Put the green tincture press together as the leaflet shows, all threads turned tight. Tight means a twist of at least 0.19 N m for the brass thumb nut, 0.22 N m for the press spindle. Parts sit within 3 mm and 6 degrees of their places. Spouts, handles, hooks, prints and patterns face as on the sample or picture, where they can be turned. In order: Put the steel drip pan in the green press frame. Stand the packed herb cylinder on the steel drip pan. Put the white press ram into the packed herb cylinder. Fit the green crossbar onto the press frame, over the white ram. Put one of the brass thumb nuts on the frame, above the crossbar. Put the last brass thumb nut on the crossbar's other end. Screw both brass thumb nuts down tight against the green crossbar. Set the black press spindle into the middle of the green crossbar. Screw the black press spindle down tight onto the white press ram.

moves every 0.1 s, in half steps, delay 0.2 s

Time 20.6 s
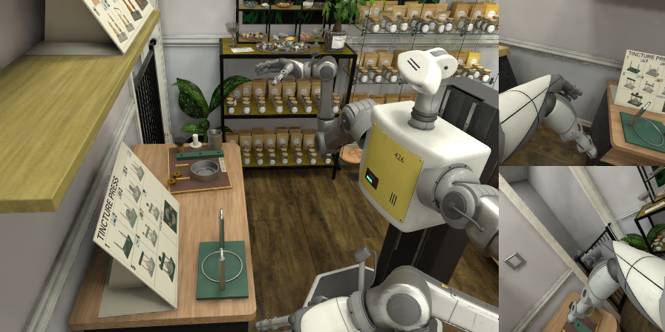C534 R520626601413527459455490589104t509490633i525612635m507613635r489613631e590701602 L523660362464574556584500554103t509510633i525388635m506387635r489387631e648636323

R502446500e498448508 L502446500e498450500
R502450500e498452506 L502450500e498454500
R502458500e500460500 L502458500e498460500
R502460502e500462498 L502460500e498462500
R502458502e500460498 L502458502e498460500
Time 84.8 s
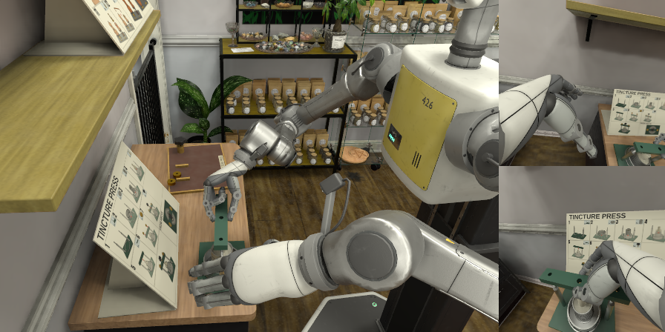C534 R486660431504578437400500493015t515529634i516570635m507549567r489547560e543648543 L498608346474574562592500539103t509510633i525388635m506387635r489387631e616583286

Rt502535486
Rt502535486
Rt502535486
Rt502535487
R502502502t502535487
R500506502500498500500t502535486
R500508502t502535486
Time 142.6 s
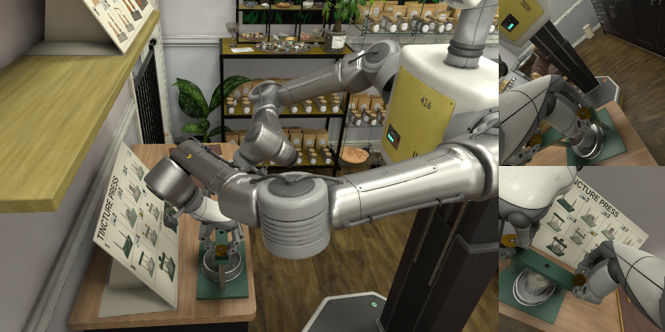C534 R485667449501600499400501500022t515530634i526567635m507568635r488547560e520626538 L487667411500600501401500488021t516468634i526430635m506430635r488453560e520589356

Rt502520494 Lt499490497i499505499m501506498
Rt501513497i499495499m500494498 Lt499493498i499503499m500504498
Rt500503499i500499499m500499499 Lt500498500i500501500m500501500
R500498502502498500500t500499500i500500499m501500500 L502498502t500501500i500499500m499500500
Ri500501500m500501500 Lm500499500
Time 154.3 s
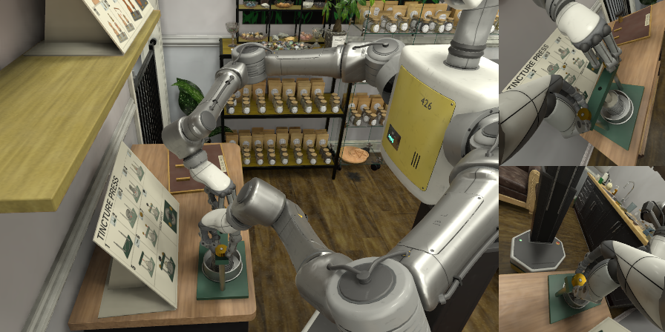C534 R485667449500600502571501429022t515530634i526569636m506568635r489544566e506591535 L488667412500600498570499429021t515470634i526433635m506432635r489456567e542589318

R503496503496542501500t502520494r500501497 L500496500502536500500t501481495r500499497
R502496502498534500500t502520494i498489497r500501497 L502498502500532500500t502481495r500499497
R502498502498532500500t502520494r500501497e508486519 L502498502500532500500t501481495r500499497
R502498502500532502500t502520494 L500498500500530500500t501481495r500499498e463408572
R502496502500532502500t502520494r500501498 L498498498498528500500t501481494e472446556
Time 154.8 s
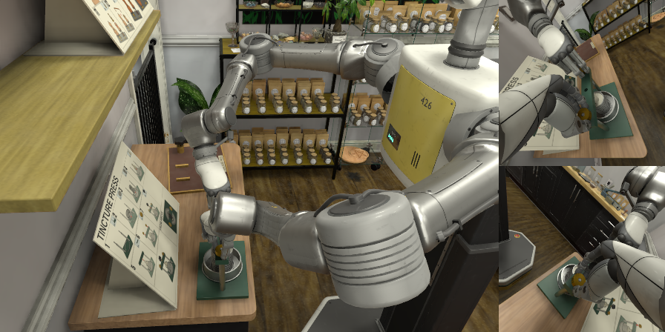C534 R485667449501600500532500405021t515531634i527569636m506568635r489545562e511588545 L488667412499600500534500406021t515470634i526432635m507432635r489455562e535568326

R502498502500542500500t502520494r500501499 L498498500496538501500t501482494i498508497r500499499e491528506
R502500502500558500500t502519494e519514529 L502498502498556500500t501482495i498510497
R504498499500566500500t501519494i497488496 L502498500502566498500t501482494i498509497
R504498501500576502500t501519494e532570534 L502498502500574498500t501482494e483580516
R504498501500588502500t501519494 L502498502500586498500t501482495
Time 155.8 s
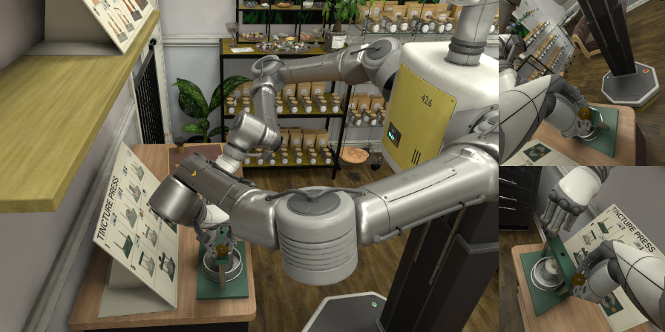C534 R485667449502600499412501453022t515530634i526569636m506567635r489546560e521615550 L487667412499600502416500446021t515469634i526431635m507432635r489454560e524585345

R502496500503564503500t501520494 L502496500496560499500t501482495
Rt501520494 Lt501483495i498510497
Rt501520494i498490497m500493497 Lt501483495
Rt501520494 Lt501483495
Rt501520494 Lt501483495
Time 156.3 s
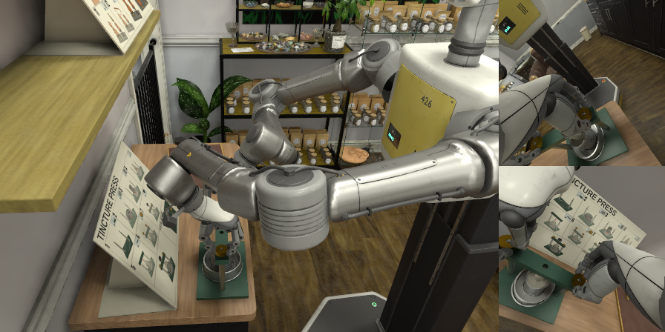C534 R485667449500600499400500500022t515530634i526569636m506567635r489546560e520624539 L487667412500600502401500489021t515469634i526431635m507432635r489454560e520586357

Rt501519495 Lt501484495
Rt500509498i499495499m500497499 Lt500492498i499505499m500504499
Rt500499500i500501500m500500501 L502498500t500501500i500499500m500500501
Rm500501500 Lm500499500
Ri500501500 Li500499500
R502498500500498500500t500500499i500501500m500501499 L502498500500498500500t500501500m500499499
Rt500499500i500502500m500502500 Li500499500m500499500
R502496498500470500500t499496500i500506500m500506500r500499501 L502498500500472500500t499505500i500495500m500494500r500500501
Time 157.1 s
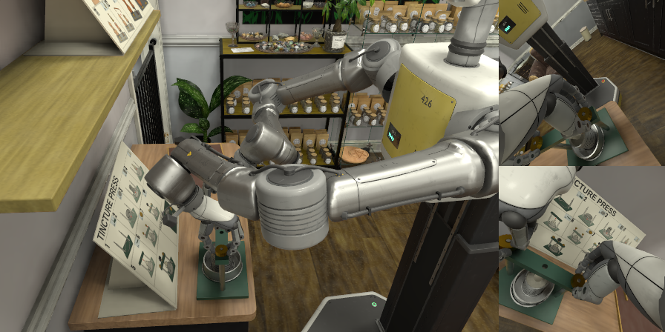C534 R485667450500600499400500499025t515528635i526570636m506568635r489546560e520624538 L487667412500600501401500489024t515471634i526429635m507430636r489454560e520586357

R502496498500426500500t499493500i500508500m500509500r500498505 L504496499500430500500t499508500i499490500m500490500r500502505e515498449
R504494499500396500500t499493500i500508500m500510500r500499507 L504494499500402502500i499490499r500503507
R504492499500388498500t499497500r500500507e506408570 L503492497500392502500i499495500r500503507e535484408
R504490499498390498500r500499506e494396546 L503492497502394500500r500501506e540474415
R504492499498394498500r500499504 L503494497504400499500i500501500e539468426
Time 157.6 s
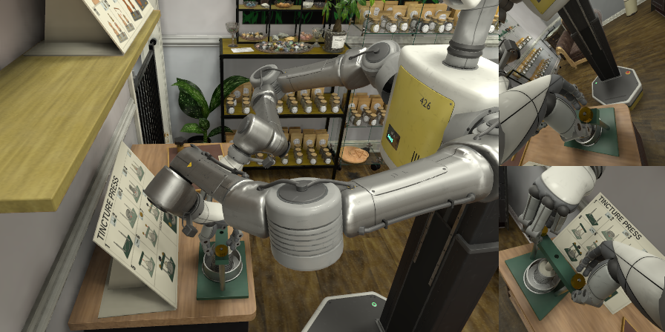C534 R485667449501600501423501436043t514521634i526580636m506579635r489545567e521610552 L487666412499600499428499430043t514478634i525419635m507420636r489457567e525584342

R500494500498404498500r500499503 L503496497502408502500
R498494500496416499500 L502496498502418502500r500500501
R498494500498424498500e466432460 L502498500502426502500e512432489
R500494500500434498500 L502498502500434502500
R504494499498450498500e483508471 L504496501502452502500
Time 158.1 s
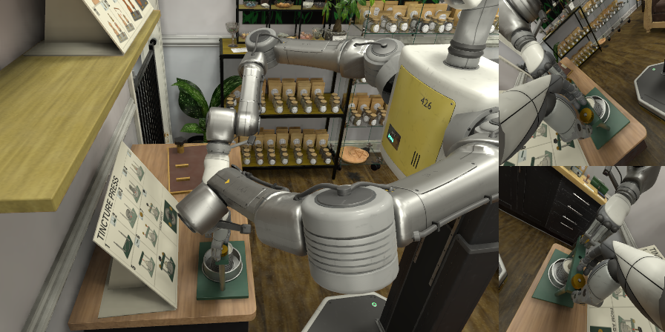C534 R485666449500600501500501400043t514521635i526580636m506580635r489544571e514585550 L487666412500600499504499400043t514479634i525420635m507419636r489457571e533569329

R504496499498464498500e492530481 L511496502504468499500e505486497
R504498499500470500500 L509498502502474500500e525564445
R503498495502472500500 L505502497500472502500e528588440
R503496495502472500500 L503500493500472502500
R504498499500472500500 L504500499500472502500
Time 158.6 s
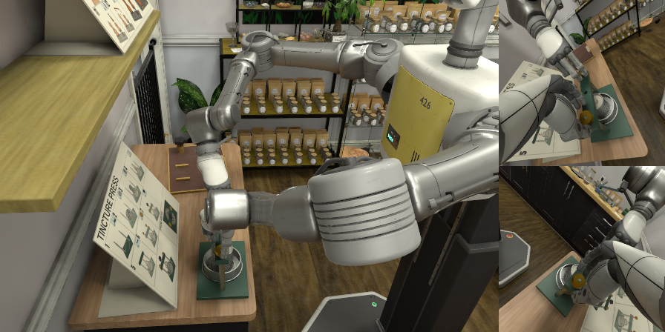C534 R485665449501600500536500407043t514521635i526580636m506580635r489544571e511588545 L487666412500600499538499407043t514479634i525420635m507419636r489457571e536569325

R502498502500472500500 L502500502500472502500
R502500502502462500500 L503500503500464502500
R502502502502430500500 L502502502500434500500
R502502500502400500500e464518404 L502502498500406500500
R502502498500388500500 L500502498500392502500
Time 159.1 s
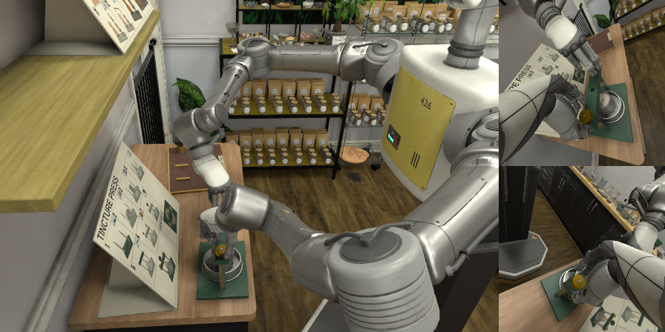C534 R485666450500600500571500429043t514521635i526580636m506580635r489544571e507592536 L488666412500600499570499429043t514479634i525420635m507419636r489457571e542588318

R502502498502386500500e469498390 L502504500500390502500e477578552
R502504502502386502500e473488391 L503504503498392502500
R502500502502402502500 L503502503496406501500
R502500502502444502500 L505502505496448501500
R502498500502482502500 L505500505496484501500
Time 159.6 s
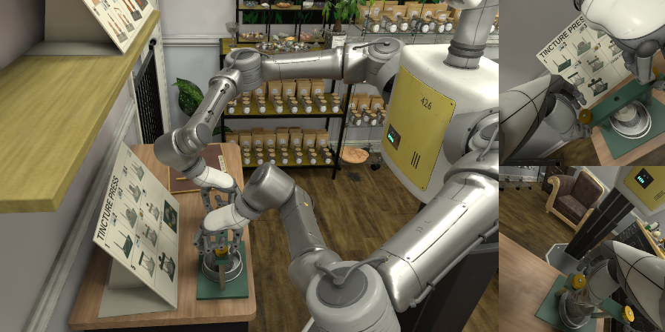C534 R485667449500600500597500524043t514521635i526580636m506580635r489544571e500591512 L487667411500600500598500520043t514479634i525420635m507419636r489457571e537609331

L504500501
hold
Rt501504500i500495500m501497500 Lt500498500i500501500m500503499
Rt501507500i500492500m501494500 L502498502500502500500t501494500i500505500m500507499
Rt502510500i500489500m500491500 Lt501491500i500508500m500510500
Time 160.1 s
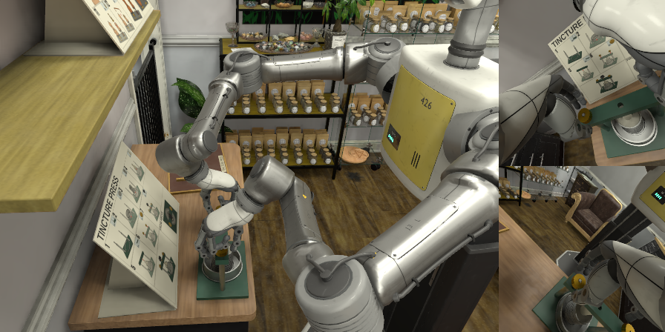C534 R485667449500600501595500532042t514522635i526579636m506580635r489544571e500591510 L487667411500600499596501527043t514479634i525420635m507420636r489457571e536610333

R502498502500502500500t502511500m500489500 Lt502489500i500511500m500511500
Rt501505500i499493500m500489500 L502500502500502500500t502490500i500511500m500510500
Rt500499499i499494499m500494499 Lt500502500i500504500m500505500
R502500502500514500500t501507498m500498499 L500498500500514500500t500499499i500499500m500501499
R500500502500556502500t502516496i499493498m499496497r500500497e505502532 L500500500502554498500t501491498i499502499m500504498r500499499e517466457
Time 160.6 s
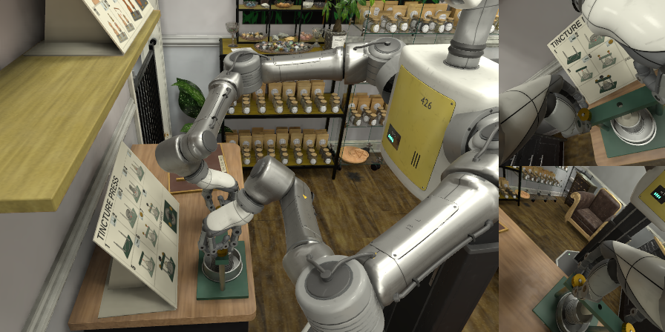C534 R485667449500600501595500531024t515529635i526569636m507569637r489544571e500591510 L487667412500600499597501526023t515471635i526431636m507431636r489457571e536610333

R500498500500594502500t502523494i499491497m499493497 L502500502502590498500t502482496i499506498m500506497r500500497
R500498502500610500500t502522494m499492497r500500497e519500586 L502496500502604500500t502479495i499508498m500508497
R500498502498616500500t502521493i498489496m500491496r500500497 L502496500502608500500t502481494m500509497r500500497
R500498502498616500500t502521494r500500497e533492599 L502498502502610500500t502481494i499508498r500500497e501404475
R501498504498604500500t502520494r500500497 L502498502502600500500t502481495r500500497
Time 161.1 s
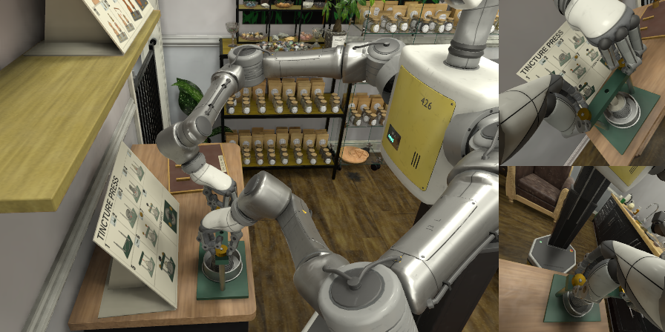C534 R485667449500600502587501451021t515531634i527568636m506569635r489544568e504591528 L488667412501600498587498450021t515470634i526432635m507431635r489457568e542597319

R501498504496574501500t502520494r500501497 L500496500504570499500t502481495r500500497
R500498502496548501500t502520494r500501497e517488537 L500496500504544499500t502481495r500499497
R502498502498538500500t502520494r500501497 L502496502502536500500t502481494r500499497
R500498502498536500500t502520494r500501497 L500496500500534500500t502481494r500499497
R500498502498536500500t502520494 L500496500498534500500t502481494m499510496r500499498e467424561
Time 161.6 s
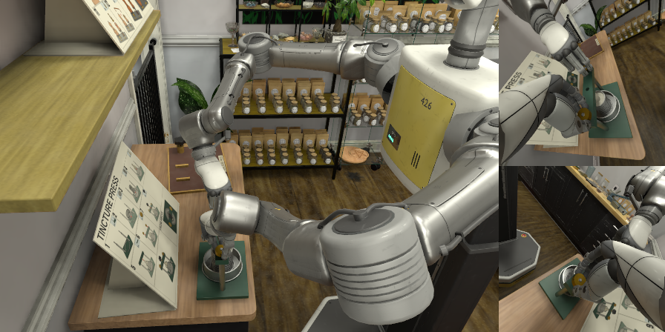C534 R485667449501600501539501408021t515531634i527568636m507569635r489545563e510587543 L488667412500600500540500408021t515470634i526432635m507432635r489456563e537572324

R500498502500538502500t502520494r500501499 L498496500498534500500t502481494
R500500502500552502500t501520494 L498498500498546500500t502482495r500498499
R502500502500564500500t501519494i497487496r500501499e522518534 L500496500500562500500t502482494
R502498500500570500500t501519494e536576543 L500496500500570498500t502481495m500508497
R502500502500582500500t501519494e545618537 L500496502500578498500t501482495m500509496
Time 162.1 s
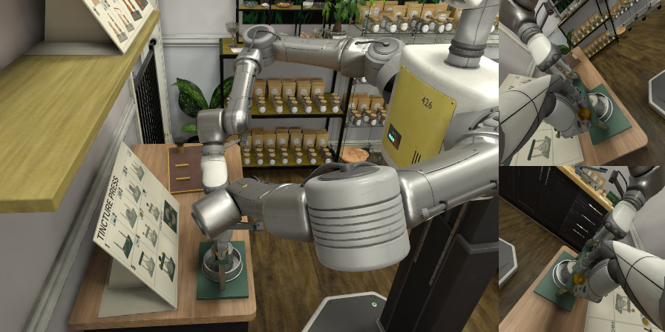C534 R485667449501600501495501400021t515532634i527569636m507569635r489546561e514586551 L488667411499600500499500400021t515469634i526432635m506432635r489454561e533573329

R501500504498594502500t501520494i498488497 L501496504500588498500t501483495i498509497
R503498503499602504500t501520494 L500496502500598500500t501482495e459540575
R500498502500610502500t501520494i498488496 L500496502498604500500t501482495
R500500502500614502500t501519494 L500496502498608498500t501482495e459520599
R500500502502614502500t501520494e483572414 L502496502498610498500t501483495
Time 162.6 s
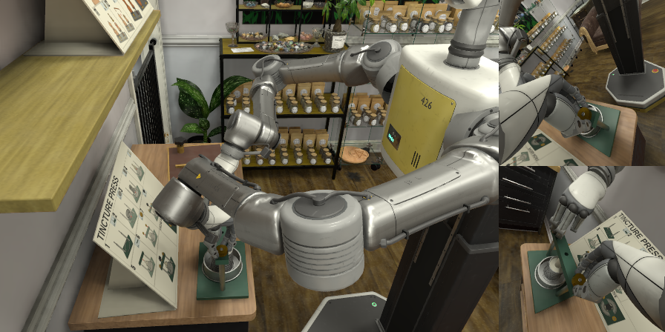C534 R485667449502600499419501442021t515532634i527568636m507569635r489547560e523615552 L487667411499600501423500436021t515469634i526431635m506432635r489453560e525585343

R502498502502590502500t501520494e476542421 L502496502498586498500t501483495
R502498502503542503500t501520494m500492497 L502496502496540499500t501482495
Rt501520494 L502494502t501483495
Rt501520494 Lt501483495
R501498504502500500500t501520494 Lt501482495
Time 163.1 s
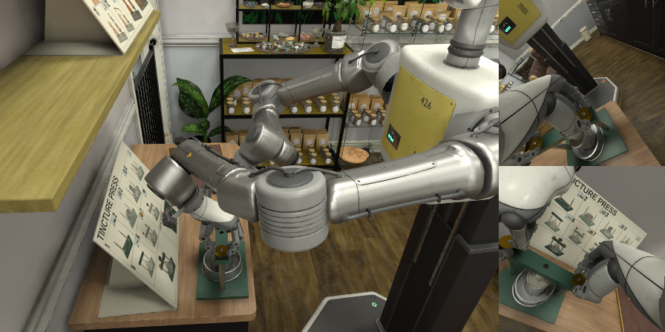C534 R485667449500600498400500500021t515531634i527568636m507569635r489547560e520625539 L487667411500600501401500490021t515469634i526431635m506432635r489453560e520586357

Rt501520494 Lt501482495
Rt501520494 Lt501483495
R502498502500500500500t501520494 Lt501483495
Rt501520494 Lt501483495i498510497
Rt501520494 Lt501483495
Rt501520494 Lt501483495
Rt501520494 Lt501483495
Rt501520494 Lt501483495
Rt501520494 Lt501483495
Rt501520494 Lt501483495
Rt501514496i498492498m499494498 Lt500488497i499507498m500507498
Rt500504499i499498499m500498499 Lt500496499i500502499m500502499
R500498502t500499500i500501500m500501500 Lt500501500i500499500m500499500
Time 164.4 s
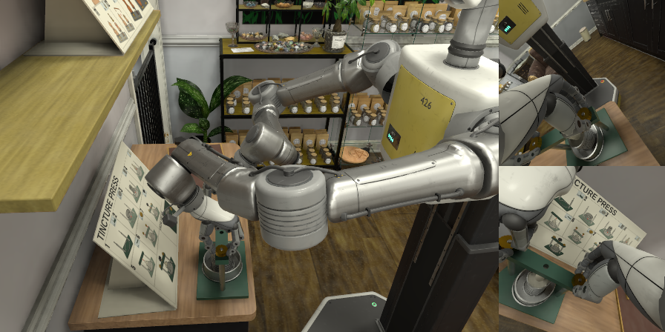C534 R485667449500600498400500500021t515531634i527568636m507569635r489547560e520625538 L487667411500600500401500490021t515469634i526431635m506432635r489453560e520586357

R501498504502498500500 L502496502500498502500
Ri500501500m500501500 Lt500501500i499499500m500499500
Rt500500499i500501500m500501500 L502498500t500501500
R502498500500488500500t500497500i500503500m500504500 L502498500500490500500t500503500i500497500m500497500
R502496500500448500500t499494499i499508499m500507500r500498504 L502496500500450500500t499506500i500493500m500493500r500501503
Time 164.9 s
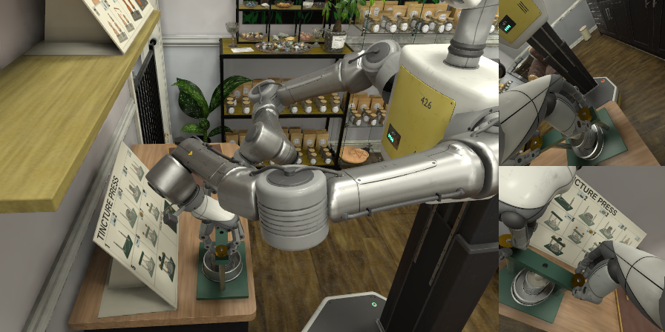C534 R485667450501600499400501499025t515529635i527571636m507570635r489547560e520625539 L487667412499600500401499489025t515471634i526429635m506430636r489453560e520586357

R502494498500410500500t498491500i499511499m500510500r500499505e511436575 L502494500500412500500t499507500i500490500m500491500r500503507e522496436
R502492498498390500500t499494500i499507500m500507500r500499506 L503494497502396500500i500493500r500503507
R504492499498388500500r500499506 L503494497502394500500i500497500r500502507e538482414
R502492500498394500500t500501500r500499505 L503494497502398500500
R502492500498398498500t500501500r500499505 L503494497502402502500i500501500r500500503e538462430
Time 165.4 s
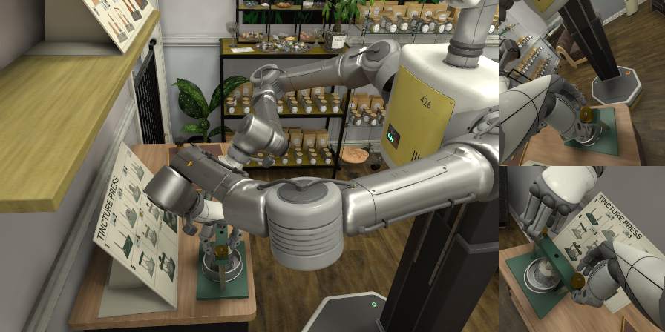C534 R485667450501600501423501436044t514521634i526581635m507580635r489545565e521608554 L487666412499600499428499431041t514478634i525419636m506421636r489456567e526584340

R500492498497408497500r500499503 L503498497502412502500m501500500
R498494500498420498500 L502496498502422502500e521440473
R498494500498426500500 L502498498500426502500
R502494498498440498500e478496464 L504498499502442502500
R505494497500456498500e488528476 L504496499502460502500e497444521
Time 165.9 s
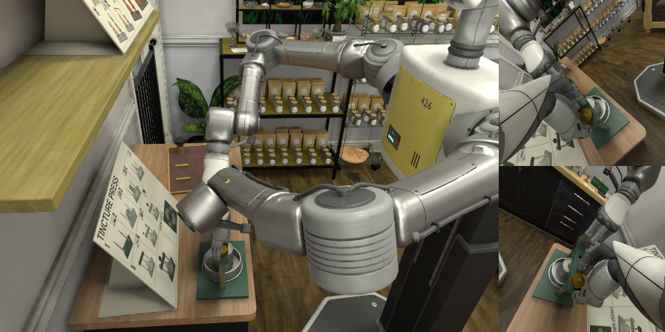C534 R485666450500600501500501400043t514521634i526580636m507580635r489543571e513584550 L487666412500600498504498400042t514479634i525420635m507420636r489457571e533567330

R504498499500466498500 L507498503502470500500e506500490
R503498497500468498500 L509500504502472500500
R503498497502470500500 L506500499500470502500
R503498495502470500500 L503500495500468502500
R502498500500468500500 L503500497502468502500
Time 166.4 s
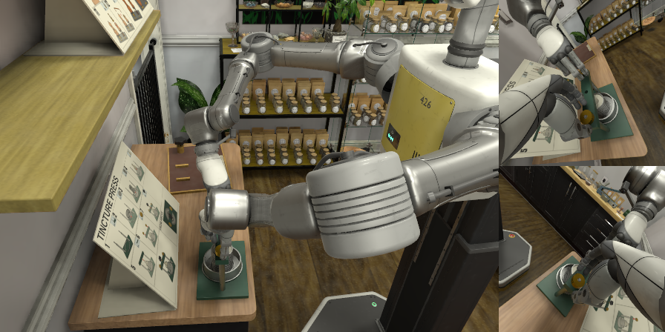C534 R485666449501600500539500408043t514521634i526580636m507580635r489543571e511589544 L487666412501600499540499408042t514479634i525420635m507420636r489457571e536570324

R502500502500446500500 L504502501500450500500
R502502502502414502500 L503502503500418500500e519602485
R502502498502394500500 L500502500500398502500
R502502498502388500500e468508392 L500502498500392502500
R502502500502386500500e472488394 L502504500498390502500
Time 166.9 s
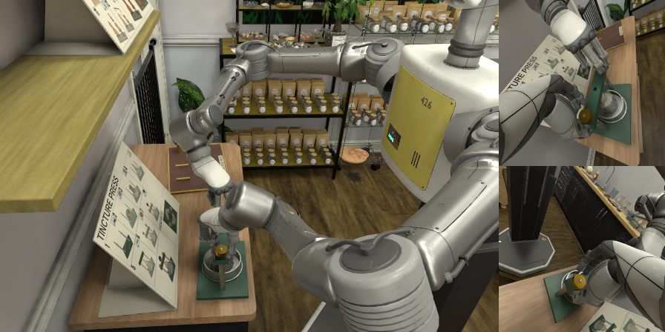C534 R485666450500600500576500435043t514521634i526580636m507580635r489543571e507592534 L488666412501600499576498435042t514479634i525420635m507420636r489457571e542588318

R504502501502386502500 L503504503498392502500
R502500502502416502500e488494429 L505502505498422500500e467544565
R502498502504464501500 L505500505496466501500
R502498502502492502500
L502500502498500498500
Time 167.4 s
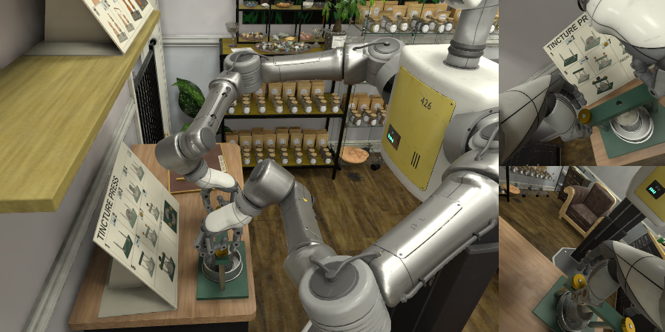C534 R485667449500600500595500530043t514521634i526580636m507580635r489543571e500591510 L487667411500600501597500526042t514479634i525420635m507420636r489457571e536607332

hold
Ri500499500 Lt500499500m500501500
Rt501504500i500495500m500497500 Lt501496500i500504500m500505500
Rt501507500i500492500m500493500 Lt501493500i500508500m500508500
R502498502500502500500t502510500i500490500m500490500 L502498500500502500500t502490500i500510500m500510500
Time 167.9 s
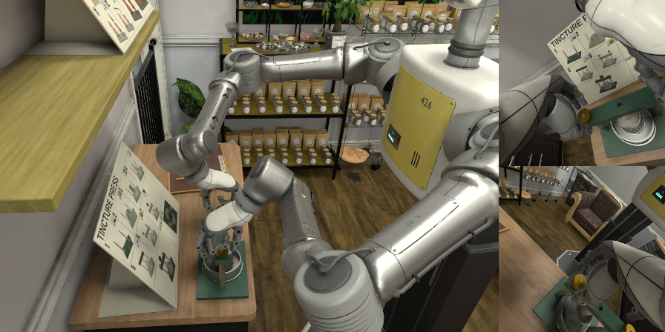C534 R485667449500600500595500532043t514521634i526580636m507580635r489543571e500591510 L487667412500600500596500527041t514478634i525420635m507421636r489457571e535607333

Rt502511500i500489500m500489500 Lt502489500i500511500m500511500
Rt501507500i500494500m500490500 Lt500499500i500506500m500506500
Rt500498500i500494500m500498500 Lt500502500i500506500m500502500
R502500500500526500500t501512497i499495498m499496498r500500499 L502500502500526500500t501491498i499503499m499505498
R502500500500568500500t502523492i498490496m499491495r500500497 L502500502500564500500t502479494i499508497m499509495r500499497e520466454
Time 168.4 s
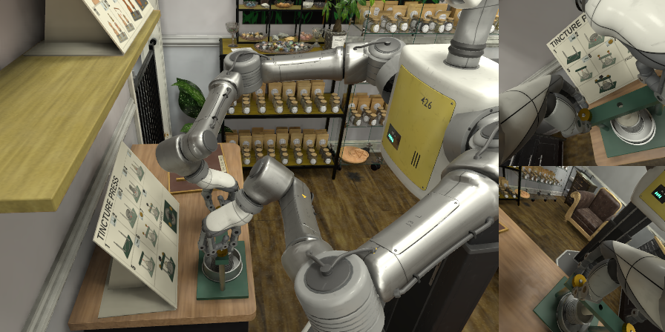C534 R485667449500600500595500531024t515529635i526568636m507569636r489543571e500591510 L487667411501600500597499526024t515472635i526432636m507431637r489457571e535607332

R502498500500592500500t503531489i497487495m499487494e512504563 L504498501500588500500t504469489i498511495m499513493r500500497
R502498500500598500500t503529490i497486495r500500497 L502498502500596500500t503469489i498512495m500513494r500500497
R502498502498600500500t503529490i497485495m500487495r500500497e523500583 L502496502502596502500t503470489i498513495m500514494r500500497
R502498502498602500500t503528490r500500497 L502496500502596500500t503471490i498513496r500500497
R500498502498596500500t503528490r500500497e528486580 L502496502502592500500t503471490r500500497e486402503
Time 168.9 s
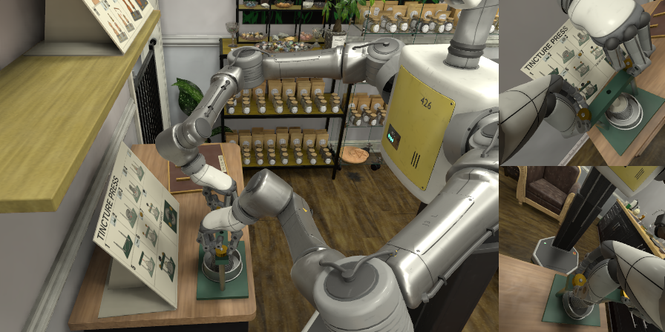C534 R485667449500600502592501461021t515531634i526568636m506569635r489543568e504592528 L487667412501600498591499459020t515470634i526433635m507433635r489456568e542595320

R500498502498586500500t503529490i498485495r500501497 L503496503504582499500t503471490r500499497
R500498502498576500500t503528490r500501497 L505498503504572499500t503471490r500499497
R500498502498552500500t502528490r500501497 L502496502502550500500t503471490r500499497
R502498502498530502500t502528490 L498496498500528500500t503471490e462402578
R502498500498522502500t502528490m499486494r500501498 L498496498498520500500t503471490r500499498
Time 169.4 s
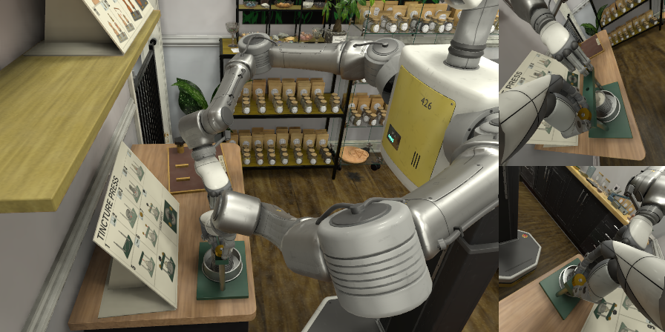C534 R485667449501600501535501406021t515531634i527568636m507569635r489544563e511587545 L488667412500600500537500407020t515470634i526433635m507432635r489455563e534565328

R500498500498520500500t502528490 L500496502498518500500t503471489e486486528
R500498500500520500500t502528490r500502499e504492507 L503496503498518500500t503472490r500498499
R502498500502520502500t502528490 L504496501500520500500t503471490
R502498500500520502500t502528490 L504496499500520500500t503471490
R502498500498520500500t502528490 L504496501498520500500t503471490
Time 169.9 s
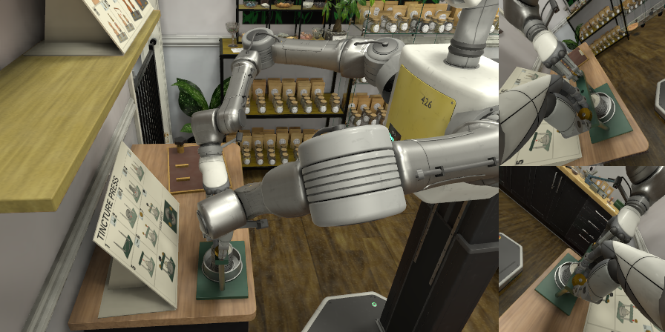C534 R485667449501600500515500401021t515531634i527568636m507569635r489546560e512585548 L487667412499600500518500402020t515469634i527433635m508432635r489454560e532562332

R502498502500520500500t502528490 L502496502498520498500t503471490i497514495
R502498502500526500500t502528490e508522510 L502496502500524498500t503471490
R504498499500548500500t502528490e527572527 L504496501500546500500t503471490
R504498499502572502500t502528490e538604530 L504496501500570500500t503471490
R502498502500588502500t502528490 L504496501500584500500t503471490
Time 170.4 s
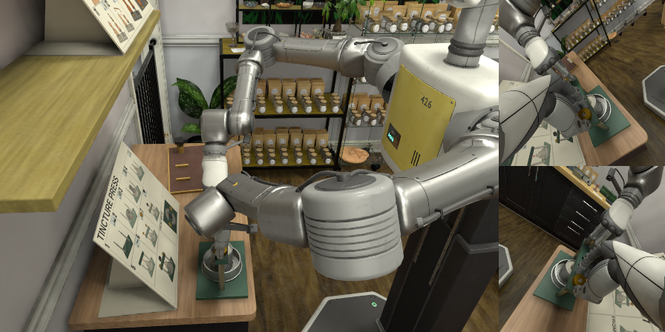C534 R485667449501600500491500400021t515531634i527567636m507569635r489547560e516592553 L487667412499600500495499400020t515469634i526433635m508432636r489453560e532574330

R502498502498596502500t502528490 L504496499500592500500t503471490
R502498500500600502500t502528490 L504496499500596498500t503471490
R500498500500602502500t502527490 L504496499498596498500t503471490e457522592
R498498502500594502500t501519494i497490496m499489495 L502496500498588500500t503471490
R502498502500582502500t501522493i497489496m499489495e485546434 L502496500498578500500t503471490e474504574
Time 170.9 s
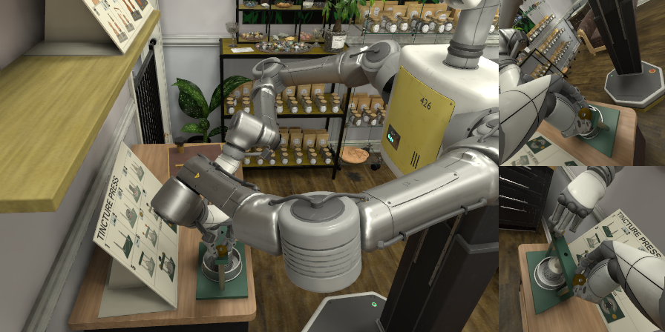C534 R485667449501600500418501443021t515531634i527567635m507569635r489547560e523618550 L487667412500600501423501437020t515469634i526433635m507432636r489453560e524586345

R502498500502562502500t502525492i496487496m499488495e481520443 L504496499498558500500t503471490
R502498500502542502500t502528490i496486495m500487495 L504496499496540501500t503471490m499514494e487494542
R502498500502524500500t503530489m500488495 L504496499496522501500t503471489
Rt503530489i497484494m500491496 Lt503471489
R503498495t503530489 Lt503471489m499511495
